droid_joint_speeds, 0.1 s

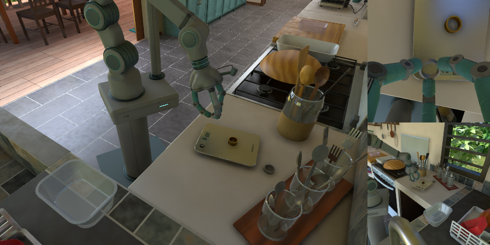R joints -39 -19 19 123 -6 36 117, 436 222 98, 33 18 -93, 29 -95 -8, 28, tips 0 -22 179, 22 13 179, -21 12 179. Camera 1009 -216 640, -68 36 -64, 46 89 1

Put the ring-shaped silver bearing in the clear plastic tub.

[0.50, -0.18, -0.04, 0.13, 0.10, 0.08, -0.28, 0.93, 0.000, 0.000, 0.000, 0.000, 0.000, 0.000, 0.000, 0.000, 0.000]
